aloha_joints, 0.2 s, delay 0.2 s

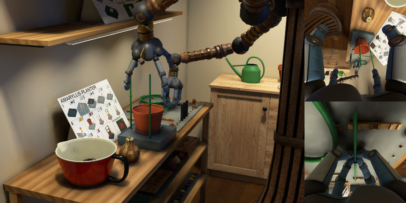R joints 46 54 -94 82 67 -75 -106, 689 -171 30, -3 24 -97, -79 58 17, 9, tips 0 -15 178, 14 1 178, 2 14 178, -15 -2 177. L joints 107 119 -111 119 136 -54 -130, 404 560 399, 13 -37 -92, 46 85 -28, 195, tips 0 110 179, 110 0 179, 0 -110 179, -110 0 179. Torso joints 494. Base. Camera -415 1949 775, 48 -83 -29, -86 -50 0
[1.873, 2.081, -1.930, 2.077, 2.370, -0.946, -2.264, 1.00, 0.000, 0.110, 0.179, 0.110, 0.000, 0.179, 0.000, -0.110, 0.179, -0.110, 0.000, 0.179, 0.800, 0.947, -1.642, 1.424, 1.170, -1.303, -1.846, 0.05, 0.000, -0.015, 0.178, 0.014, 0.001, 0.178, 0.002, 0.014, 0.178, -0.015, -0.002, 0.177, 0.494, 0.000, 0.000, 0.000]

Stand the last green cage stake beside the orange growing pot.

[1.874, 2.082, -1.928, 2.078, 2.372, -0.947, -2.264, 1.00, 0.000, 0.109, 0.179, 0.110, 0.000, 0.179, 0.000, -0.109, 0.179, -0.110, 0.000, 0.179, 0.818, 1.004, -1.625, 1.517, 1.208, -1.360, -1.787, 0.00, 0.000, -0.006, 0.173, 0.001, -0.001, 0.170, -0.001, 0.001, 0.171, -0.003, 0.001, 0.171, 0.494, 0.000, 0.000, 0.000]
